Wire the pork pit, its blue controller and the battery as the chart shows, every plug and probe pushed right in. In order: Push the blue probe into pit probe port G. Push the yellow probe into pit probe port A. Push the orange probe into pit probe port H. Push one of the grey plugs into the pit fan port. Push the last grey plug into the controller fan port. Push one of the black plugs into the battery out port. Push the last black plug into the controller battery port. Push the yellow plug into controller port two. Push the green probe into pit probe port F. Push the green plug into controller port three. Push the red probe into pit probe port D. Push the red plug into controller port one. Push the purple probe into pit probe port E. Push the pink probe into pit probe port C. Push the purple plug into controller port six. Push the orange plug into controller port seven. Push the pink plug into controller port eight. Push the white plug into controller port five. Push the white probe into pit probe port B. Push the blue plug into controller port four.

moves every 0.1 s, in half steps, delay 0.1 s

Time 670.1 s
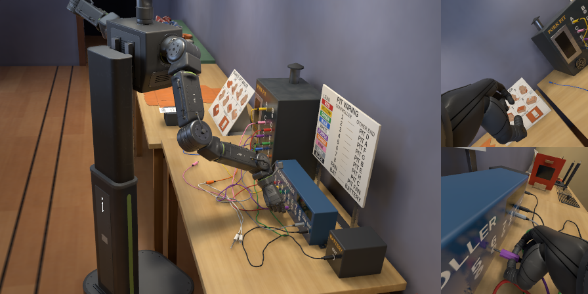C525 R573742633541589520521512403003t515527590i516547592m506538552r492536546l481535542e488666623 L448662822533594508408534479013t514478590i514442592m505463562r492466555l482467550e349592803

R505500501
hold
hold
hold
R503498501492500498500
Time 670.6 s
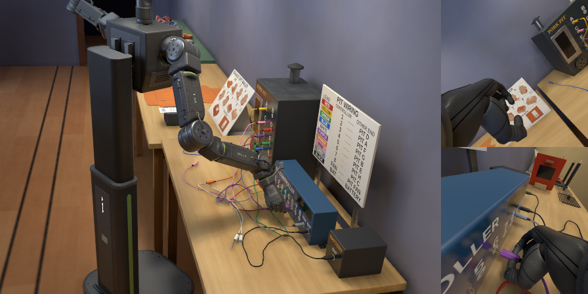C525 R574742634541589520521512403003t515527590i516547592m506538552r492536546l481535542e489666624 L448662822533594508408534479013t514478590i514442592m505463562r492466555l482467550e349592803

R505496501476500496500i502491494
R507496503463500492500t501510495i502489493
R508496505456500489500t501512494i501488492
Rt502514493i501487491
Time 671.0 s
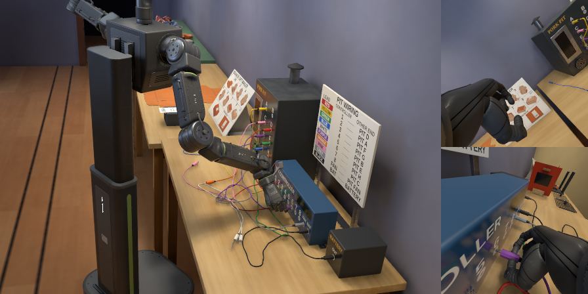C525 R574742633543590508521499402002t515527590i517547592m506538552r492536546l481535542e489669627 L448662822533594508408534479013t514478590i514442592m505463562r492466555l482467550e349592803

R505500504497500499500t503515493i502486491
R507500503524500504500t502517491i502484490
R507502500540500508500
R509502499546500510500
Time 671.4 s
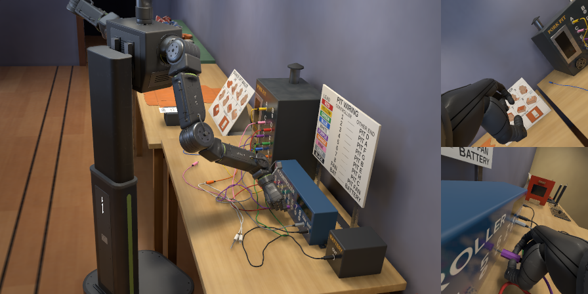C525 R574742634544590507520497402002t514528590i516547591m506538552r492536546l481535542e489669627 L448662822533594508408534479013t514478590i514442592m505463562r492466555l482467550e349592803

R507502500548500510500
R507500500549500512500
R507500500549500512500
R507500500533498508500
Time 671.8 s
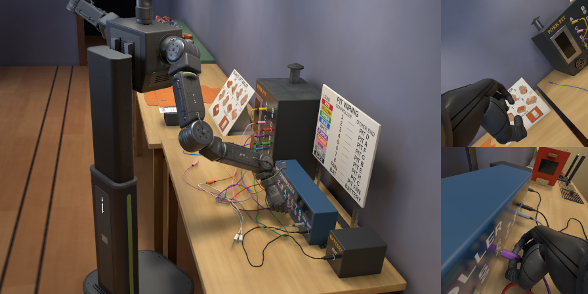C525 R575742634538587530519524405002t514528590i516547592m506538552r492536546l481535542e489665623 L448662822533594508408534479013t514478590i514442592m505463562r492466555l482467550e349592803

R508500502503498501500
R508498502475498494500
R509498504459500490500
R508498505453500489500
